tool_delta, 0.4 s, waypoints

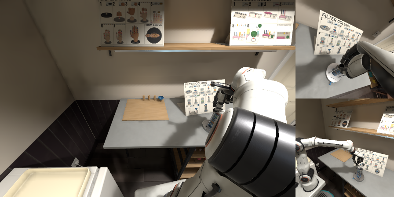R 467 426 513, 2 100 0, 46 0 89, 15, tips 21 48 177, 33 85 178, 9 85 178, -14 57 94, -30 55 84. Base. Camera 1553, 0 57 82, 100 0 0

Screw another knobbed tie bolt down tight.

R498501499499502446499t500501500i500499500m500500500r500501500l500500500 B500500500
